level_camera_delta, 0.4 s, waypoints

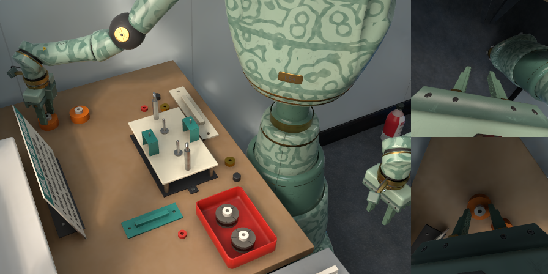R -471 1022 1159, 0 100 0, 18 0 98, 41. L 428 1021 795, 0 100 0, -56 0 83, 40. Base. Camera 1059, 0 69 72, 100 0 0

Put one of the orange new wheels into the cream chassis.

R500500501500500501460 L500500500 B500500500
